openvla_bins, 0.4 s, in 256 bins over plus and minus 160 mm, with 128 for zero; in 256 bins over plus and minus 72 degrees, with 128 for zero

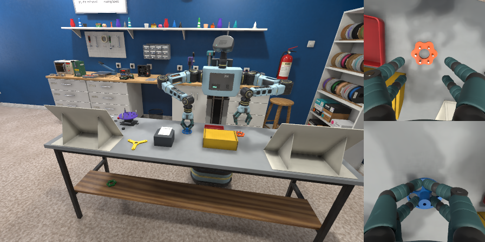R 43 52 1350, -2 91 42, 99 8 -14, 0, tips 19 -10 128, 19 5 127, -19 16 130, -19 -16 130. L 437 8 1275, -1 91 42, 100 0 3, 66, tips 19 41 131, 19 -41 131, -19 -42 131, -19 42 131. Base. Camera 637, 2 -91 -42

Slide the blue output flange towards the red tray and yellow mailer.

128 128 127 128 128 128 70 128 117 131 128 143 132 128 144 132 128 112 132 128 128 128 128 128 128 152 128 128 128 128 128 128 128 128 128 128 128 128 128 128 128
